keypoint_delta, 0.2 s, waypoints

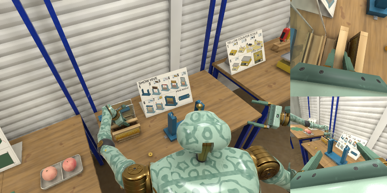R 493 777 623, -89 7 45, 39 -40 83, 110. L -232 1053 810, 45 88 15, 34 -1 -94, 24. Base. Camera 1139, -7 70 71, 100 9 0

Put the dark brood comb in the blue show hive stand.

R500500500 L500497500492500522508500477 B500500500
